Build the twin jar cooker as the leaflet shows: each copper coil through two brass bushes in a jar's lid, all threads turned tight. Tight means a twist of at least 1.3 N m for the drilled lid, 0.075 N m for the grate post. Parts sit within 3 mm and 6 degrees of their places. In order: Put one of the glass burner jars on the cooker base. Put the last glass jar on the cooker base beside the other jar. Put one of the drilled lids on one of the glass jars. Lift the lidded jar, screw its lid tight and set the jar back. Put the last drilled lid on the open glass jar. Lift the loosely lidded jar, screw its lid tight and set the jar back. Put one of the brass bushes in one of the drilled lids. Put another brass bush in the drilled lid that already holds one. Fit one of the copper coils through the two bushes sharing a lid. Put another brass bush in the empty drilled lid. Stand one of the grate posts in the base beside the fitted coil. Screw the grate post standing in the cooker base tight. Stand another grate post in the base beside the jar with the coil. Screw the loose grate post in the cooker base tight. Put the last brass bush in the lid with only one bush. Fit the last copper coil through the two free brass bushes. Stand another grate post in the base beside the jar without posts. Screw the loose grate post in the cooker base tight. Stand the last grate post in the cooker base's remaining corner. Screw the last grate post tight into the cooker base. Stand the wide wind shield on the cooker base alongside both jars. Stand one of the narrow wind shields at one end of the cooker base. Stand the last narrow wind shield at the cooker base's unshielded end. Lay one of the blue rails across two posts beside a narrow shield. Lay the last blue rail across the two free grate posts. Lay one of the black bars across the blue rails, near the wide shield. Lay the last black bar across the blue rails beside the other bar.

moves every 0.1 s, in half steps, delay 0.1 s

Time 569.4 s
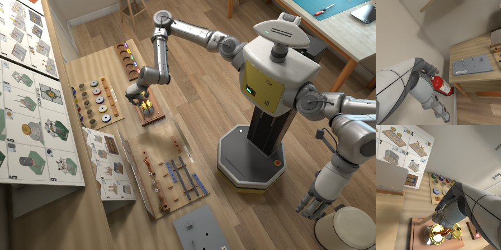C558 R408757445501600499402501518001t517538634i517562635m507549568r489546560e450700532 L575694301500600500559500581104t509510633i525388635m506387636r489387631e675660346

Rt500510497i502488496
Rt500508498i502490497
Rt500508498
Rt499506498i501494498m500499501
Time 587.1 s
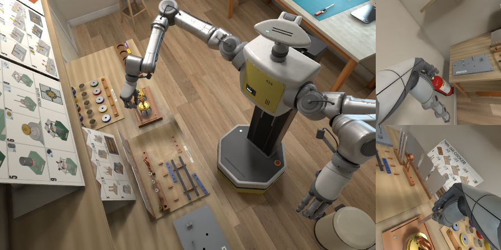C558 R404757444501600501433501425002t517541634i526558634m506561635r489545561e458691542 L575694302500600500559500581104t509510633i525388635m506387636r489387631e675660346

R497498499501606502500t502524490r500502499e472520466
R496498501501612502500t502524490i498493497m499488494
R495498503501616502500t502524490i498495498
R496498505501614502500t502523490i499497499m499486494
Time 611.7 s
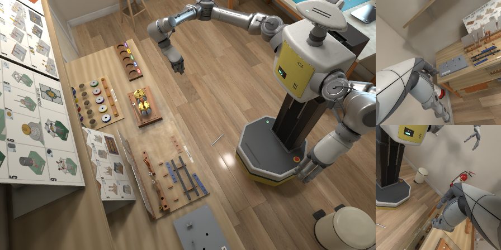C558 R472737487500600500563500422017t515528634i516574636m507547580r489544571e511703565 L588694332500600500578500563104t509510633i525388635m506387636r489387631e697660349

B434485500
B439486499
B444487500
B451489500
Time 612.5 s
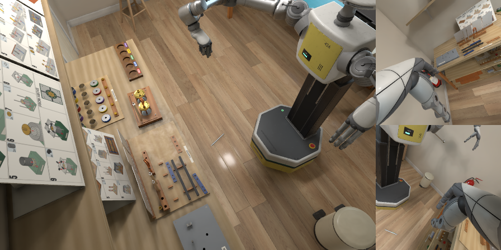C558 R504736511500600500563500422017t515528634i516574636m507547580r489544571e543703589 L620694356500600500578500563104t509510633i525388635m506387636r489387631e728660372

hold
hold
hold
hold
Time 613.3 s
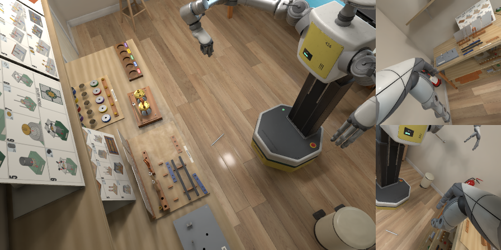C558 R504736512500600500563500422017t515528634i516574636m507547580r489544571e544703590 L621694356500600500578500563104t509510633i525388635m506387636r489387631e729660373

hold
hold
R503498503
R503502503 L503502503
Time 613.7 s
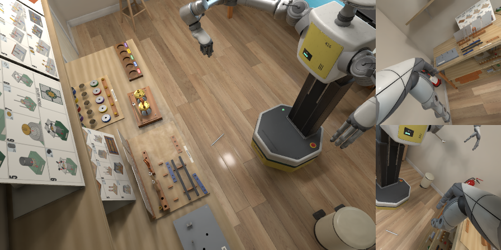C558 R504737511500600500563500422017t515528634i516574636m507547580r489544571e544703590 L621694356500600500578500563104t509510633i525388635m506387636r489387631e729660373

R502510501e498512496 L502510501e494512495
R502518501e497522495 L502518501e494522495
R502524501e497528495 L503524500e495530493
R503528500e498532496 L503528500e497534495
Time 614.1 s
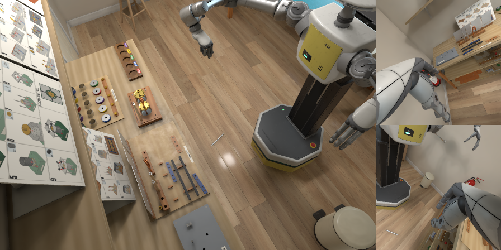C558 R504740511500600500563500422017t515528634i516574636m507547580r489544571e544705590 L620697356500600500578500563104t509510633i525388635m506387636r489387631e729662373

R503534500e498538496 L504536501e495540496
R502542501e498546496 L503542503e495546496
R502548501e498548496 L502548501e495546496
R502554501e498552499 L502554501e497546497
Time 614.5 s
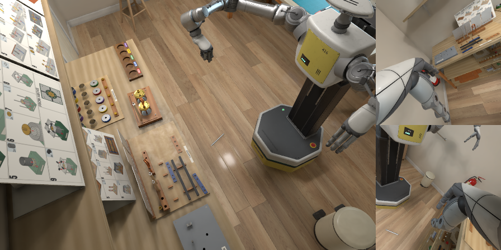C558 R504749511500600500563500422017t515528634i516574636m507547580r489544571e544715590 L620707356500600500578500563104t509510633i525388635m506387636r489387631e729672373

R502552501e498552499 L502554501e497546497
R502548501e497550497 L503548503e497546497
R503544500e498546496 L504544501e497548495
R503542500e498546496 L504542501e497546495
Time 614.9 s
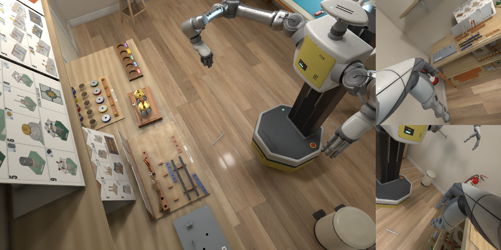C558 R504759511500600500563500422017t515528634i516574636m507547580r489544571e544723590 L620716356500600500578500563104t509510633i525388635m506387636r489387631e729679374

R502538501e498542496 L502540501e495544493
R502540501e500542497 L502540501e495542496
R503540503e500544497 L502540501e495544496
R503542503e498546496 L502542501e495546496
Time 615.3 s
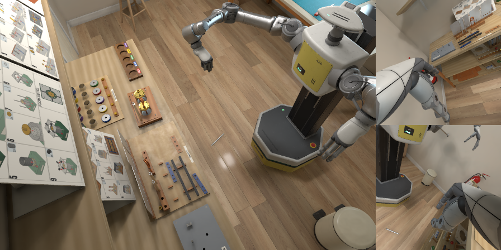C558 R504767511500600500563500422017t515528634i516574636m507547580r489544571e544731590 L620725356500600500578500563104t509510633i525388635m506387636r489387631e729687374

R502542501e498546496 L504544501e497548495
R502542501e498546496 L504544501e497546495
R503540500e498544496 L502540501e495544496
R502544501e498546496 L502542501e495546496
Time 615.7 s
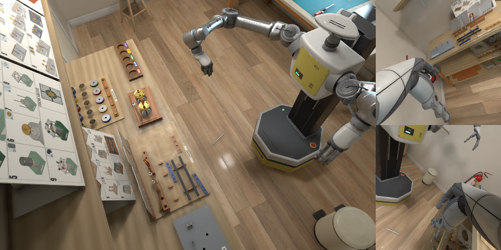C558 R504777511500600500563500422017t515528634i516574636m507547580r489544571e544743590 L620735356500600500578500563104t509510633i525388635m506387636r489387631e729699374

R502544501e498546496 L502544501e495548496
R502544501e498548496 L502546501e497548495
R503542500e498546496 L503544500e497546495
R502542501e498544496 L504542501e497544495
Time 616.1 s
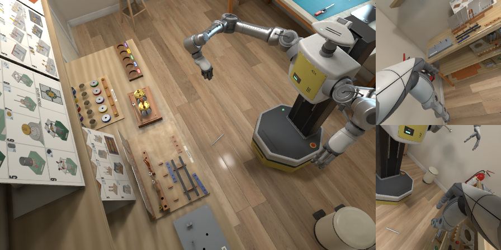C558 R504787511500600500563500422017t515528634i516574636m507547580r489544571e544752590 L620745356500600500578500563104t509510633i525388635m506387636r489387631e729708374

R502538501e498540496 L503536503e495542496
R502540501e498544496 L502540501e495544496
R502542501e498546496 L502542501e495546496
R502544501e498548496 L502546501e497548495
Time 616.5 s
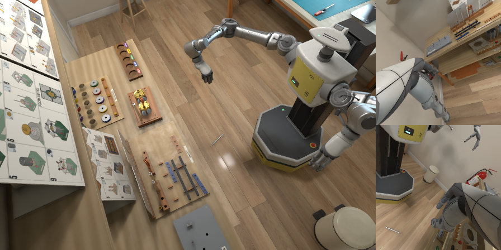C558 R504794511500600500563500422017t515528634i516574636m507547580r489544571e544758590 L621752356500600500578500563104t509510633i525388635m506387636r489387631e729714374

R502542501e498546496 L502542501e497546495
R503540500e498544496 L503540500e495544496
R503542500e500544497 L503540500e495544496
R502544501e498546499 L502544501e497546497
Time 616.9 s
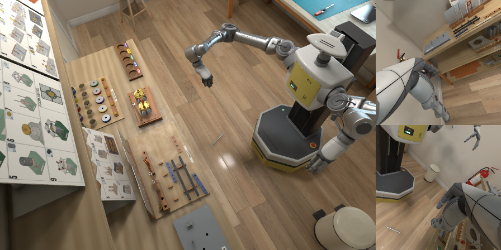C558 R504804511500600500563500422017t515528634i516574636m507547580r489544571e544770590 L621762356500600500578500563104t509510633i525388635m506387636r489387631e729726374

R502544501e500546497 L502544501e495548496
R502546501e498548496 L502546501e497550495
R502544501e498548496 L502544501e497548495
R502544501e498548496 L502546501e497546497
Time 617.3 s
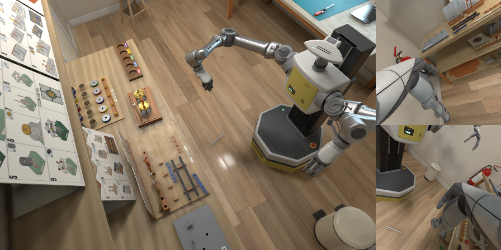C558 R504813511500600500563500422017t515528634i516574636m507547580r489544571e544777590 L620770356500600500578500563104t509510633i525388635m506387636r489387631e729733373

R502544501e498546496 L504544501e497546497
R502542501e498546496 L504544501e498546496
R502540501e498544496 L502540501e497544495
R503540500e500544497 L502540501e495544496
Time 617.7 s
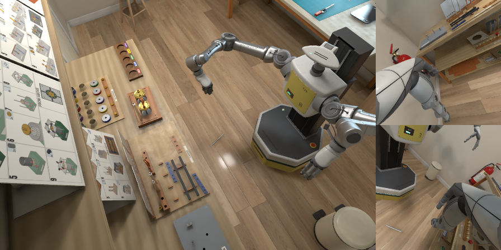C558 R504823511500600500563500422017t515528634i516574636m507547580r489544571e544789590 L621781356500600500578500563104t509510633i525388635m506387636r489387631e729744373

R502542501e500544497 L502542501e495546496
R502542501e498544496 L502542501e495546496
R502540501e498544496 L502540501e495548493
R500534500e498542496 L503534500e495546493
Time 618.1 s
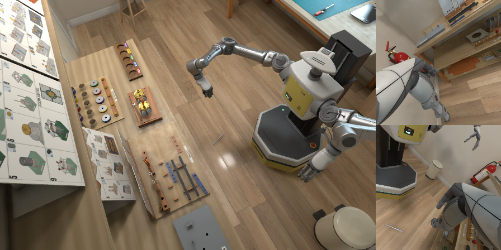C558 R504832511500600500563500422017t515528634i516574636m507547580r489544571e544797590 L620790356500600500578500563104t509510633i525388635m506387636r489387631e729754373

R500524500e498534496 L503526500e495540493
R503518500e498526496 L502518501e495528496
R503512500 L502512501e495516496
R502506501
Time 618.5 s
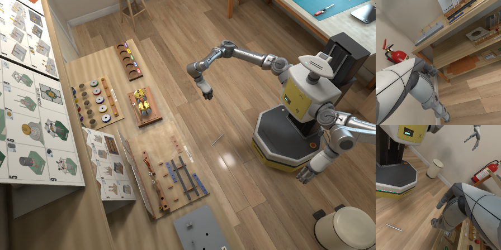C558 R504836511500600500563500422017t515528634i516574636m507547580r489544571e544802590 L621794356500600500578500563104t509510633i525388635m506387636r489387631e729759373

hold
hold
hold
R502502501 L502502501
R502510501e498512499 L502510501e497512497
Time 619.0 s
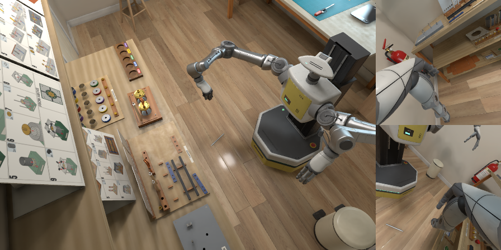C558 R504837511500600500563500422017t515528634i516574636m507547580r489544571e544803590 L621794356500600500578500563104t509510633i525388635m506387636r489387631e729760373

R502522501e498526499 L502522501e497526497
R502536501e498540496 L502536501e495540496
R500546500e498546499 L503546500e497544497
R502552501e498550499 L503554500e498544499
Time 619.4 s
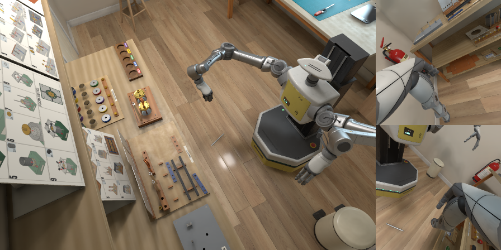C558 R504842511500600500563500422017t515528634i516574636m507547580r489544571e544807590 L621800356500600500578500563104t509510633i525388635m506387636r489387631e729764373

R503548500e498548499 L502548501e498544499
R503546500e498546499 L502546501e497544497
R500542500e500544497 L502542501e497544497
R500544500e498546499 L502544501e497544497
